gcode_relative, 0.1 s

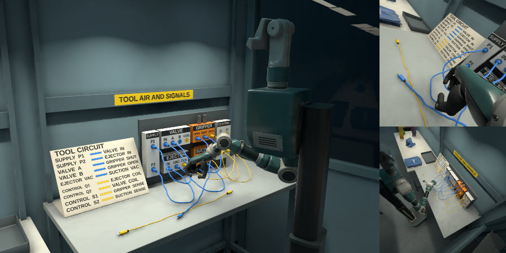R 439 -56 128, 4 20 -98, 91 40 12, 14, tips 17 26 107, 17 67 107, 6 44 74, -10 40 66, -21 39 60. Base. Camera -340 1050 661, 58 -79 -21, -81 -59 1

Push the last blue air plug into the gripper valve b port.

G91 G1 X-5.7 Y22.2 Z-17.9 A4.0 B2.1 C-4.0 S14.0
